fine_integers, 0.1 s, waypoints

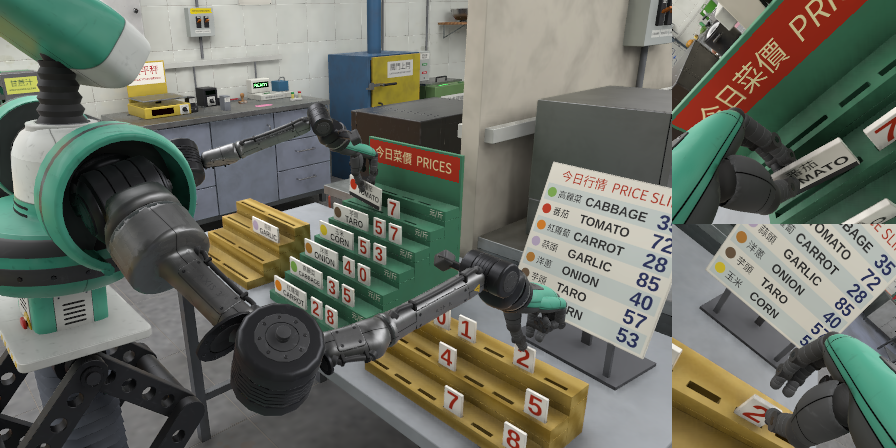R 555 -502 155, 21 0 -98, 98 -2 21, 18, tips 15 30 124, 24 63 126, 6 63 125, -10 40 66, -22 39 60. L 719 76 259, 13 5 -99, -99 5 -12, 2, tips 15 -38 125, 24 -54 126, 7 -55 125, -10 -43 56, -22 -41 50. Base. Camera -191 -930 662, 59 73 -35, 77 -64 -3
55463,-50221,15496,21266,20929,2243,1828,1519,3005,12440,2379,6326,12566,625,6341,12530,-990,4007,6629,-2152,3885,5964,71907,7650,25899,-20806,21782,-725,151,1487,-3780,12477,2358,-5363,12606,678,-5499,12511,-1012,-4281,5553,-2173,-4145,5047,0,0,0

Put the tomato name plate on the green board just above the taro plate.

55463,-50212,12703,21265,20929,2243,1836,1536,3013,12441,2377,6332,12565,623,6286,12532,-998,4011,6564,-2130,3882,5971,72035,7814,25100,-21952,21194,-843,42,1740,-5073,12069,2226,-4625,12310,624,-4992,12278,-1048,-4235,5611,-2098,-4062,5109,-24,75,4
